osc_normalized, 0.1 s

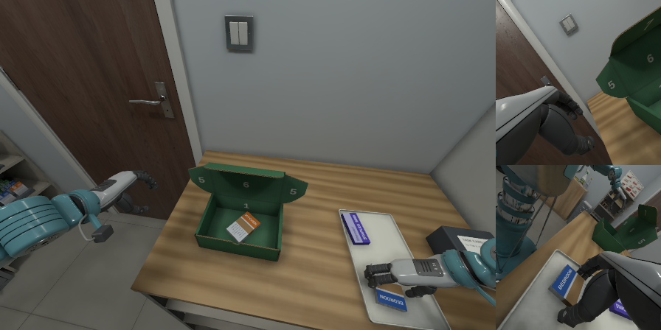R 292 -359 18, 0 0 -100, 32 95 0, 69, tips 15 4 125, 21 89 126, 4 89 125. L 488 248 152, 33 -24 -91, -92 13 -37, 46, tips 15 -17 124, 21 -77 126, 4 -78 125. Base. Head -2 42. Camera 167 -3 550, 74 -3 -67, -4 -100 0

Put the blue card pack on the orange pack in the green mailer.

[0.000, 0.000, 0.000, 0.000, 0.000, 0.000, -0.29, 0.001, 0.014, 0.000, 0.000, -0.015, 0.000, 0.000, -0.014, -0.001, 0.000, 0.000, 0.000, 0.000, 0.000, 0.000, 0.04, 0.000, 0.000, 0.000, 0.000, 0.000, 0.000, 0.000, 0.000, 0.000, 0.000, 0.000, 0.000, 0.000, 0.000]
